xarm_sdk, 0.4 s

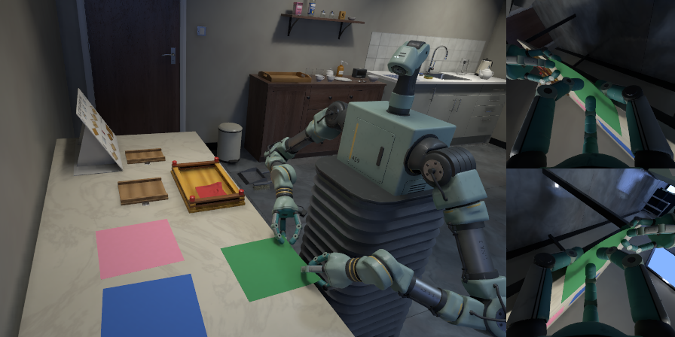R 326 -39 9, 29 75 -60, 22 56 80, 23, tips 0 -22 147, 16 9 147, -16 9 147. L 330 111 9, 26 -76 -60, -20 57 -80, 22, tips 0 16 147, 18 -10 147, -18 -10 147. Base. Camera 867 716 693, -42 -80 -43, -90 42 9
right.set_servo_cartesian([326.3, -39.3, 8.7, 126.8, -0.1, 158.6])
right.set_gripper_position(138)
right.move_thumb(0.0, -21.5, 147.1)
right.move_index(16.1, 9.4, 147.0)
right.move_middle(-16.0, 9.3, 146.9)
left.set_servo_cartesian([330.1, 110.6, 9.1, -127.0, -0.1, -161.3])
left.set_gripper_position(134)
left.move_thumb(0.0, 16.5, 146.9)
left.move_index(17.9, -10.0, 146.7)
left.move_middle(-17.8, -10.3, 146.7)
base.move(0.0, 0.0, 0.0)

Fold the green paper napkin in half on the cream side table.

right.set_servo_cartesian([325.9, -41.1, 11.9, 126.8, -0.1, 158.6])
right.set_gripper_position(35)
right.move_thumb(0.0, -11.6, 147.0)
right.move_index(8.3, 4.8, 147.1)
right.move_middle(-8.2, 4.7, 147.0)
left.set_servo_cartesian([329.5, 113.4, 12.1, -127.0, -0.1, -161.3])
left.set_gripper_position(36)
left.move_thumb(0.0, 6.7, 147.0)
left.move_index(10.4, -5.6, 146.8)
left.move_middle(-10.5, -6.6, 146.8)
base.move(0.0, 0.1, 0.0)
